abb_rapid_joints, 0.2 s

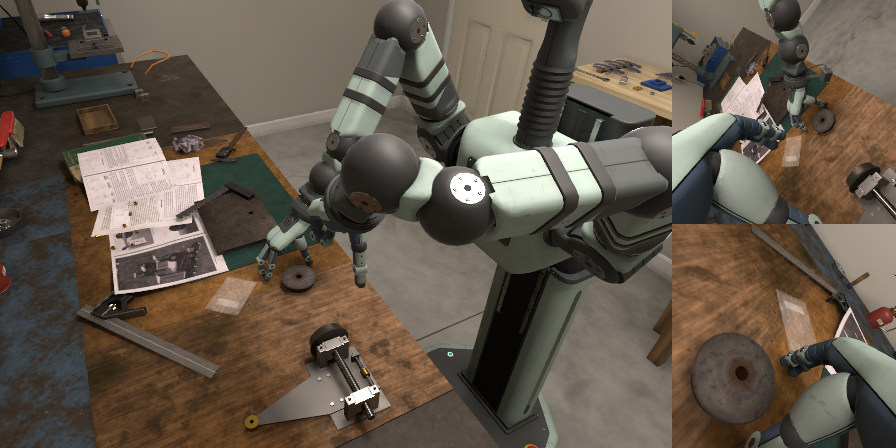R joints 153 -4 13 125 10 9 11, 489 -142 913, 0 0 -100, 100 -1 0, 80, tips 12 -7 104, 20 86 105, 5 85 105, -8 34 55. L joints 147 20 22 68 -40 -76 -43, 504 123 1157, 0 0 -100, 1 100 0, 81, tips 12 10 103, 20 -89 104, 5 -89 105, -9 -34 55. Torso joints 655. Base. Camera 711 519 1544, -36 -71 -60, -90 45 0
T_ROB_R: MoveAbsJ [152.7,-3.6,12.6,124.7,10.3,8.6,10.8], vmax, fine, tool0;
T_ROB_R: g_MoveTo 80.0;
T_ROB_R: Set_thumb [12.4,-7.0,104.3];
T_ROB_R: Set_index [20.0,85.8,105.4];
T_ROB_R: Set_middle [4.9,85.3,105.2];
T_ROB_R: Set_ring [-8.3,34.1,55.5];
T_ROB_L: MoveAbsJ [147.1,19.8,21.9,68.3,-40.2,-76.4,-42.8], vmax, fine, tool0;
T_ROB_L: g_MoveTo 80.6;
T_ROB_L: Set_thumb [12.3,10.2,103.0];
T_ROB_L: Set_index [20.0,-88.7,104.3];
T_ROB_L: Set_middle [5.3,-89.4,105.0];
T_ROB_L: Set_ring [-8.7,-34.1,55.3];
Set_torso [655.1];
Set_base [0.0,0.0,0.0];

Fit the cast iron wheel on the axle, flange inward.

T_ROB_R: MoveAbsJ [153.0,-4.1,13.1,124.8,10.7,8.3,11.7], vmax, fine, tool0;
T_ROB_R: g_MoveTo 80.1;
T_ROB_R: Set_thumb [12.9,-6.4,104.5];
T_ROB_R: Set_index [20.0,85.1,105.4];
T_ROB_R: Set_middle [4.9,85.1,105.2];
T_ROB_R: Set_ring [-8.3,34.2,55.5];
T_ROB_L: Set_thumb [12.4,10.3,103.0];
T_ROB_L: Set_index [20.0,-88.9,104.3];
T_ROB_L: Set_middle [5.3,-89.6,105.0];
T_ROB_L: Set_ring [-8.7,-34.1,55.4];
Set_base [0.0,-0.1,0.0];
